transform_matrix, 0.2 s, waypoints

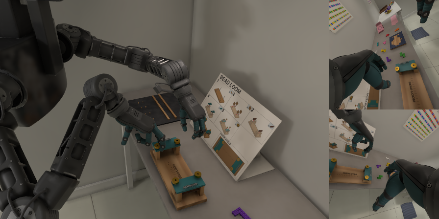R 433 -155 298, 0 0 -100, 100 0 0, 96, tips 15 -12 123, 24 105 124, 6 106 125, -10 40 66. L 572 4 235, 0 1 -100, -76 64 1, 36, tips 15 -21 124, 24 -72 125, 6 -72 125, -10 -41 66. Base. Camera 586 -791 866, -11 82 -56, 99 14 0
right matrix: -0.001 1.000 0.000 0.433 1.000 0.001 0.000 -0.155 0.000 0.000 -1.000 0.298; gripper: 0.096; thumb: 0.015 -0.012 0.123; index: 0.024 0.105 0.124; middle: 0.006 0.106 0.125; ring: -0.010 0.040 0.066
left matrix: -0.645 -0.764 -0.002 0.572 -0.764 0.645 0.007 0.004 -0.005 0.006 -1.000 0.235; gripper: 0.036; thumb: 0.015 -0.021 0.124; index: 0.024 -0.072 0.125; middle: 0.006 -0.072 0.125; ring: -0.010 -0.041 0.066
base: 0.000 0.000 0.000

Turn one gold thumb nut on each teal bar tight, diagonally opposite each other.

right matrix: -0.105 0.994 0.000 0.443 0.994 0.105 0.000 -0.149 0.000 0.000 -1.000 0.289; gripper: 0.091; thumb: 0.015 -0.004 0.124; index: 0.024 0.094 0.125; middle: 0.006 0.097 0.125
left matrix: -0.579 -0.815 -0.002 0.561 -0.815 0.579 0.007 0.011 -0.005 0.006 -1.000 0.226; gripper: 0.038; thumb: 0.015 -0.020 0.124; index: 0.024 -0.073 0.125; middle: 0.006 -0.073 0.125; ring: -0.010 -0.040 0.066
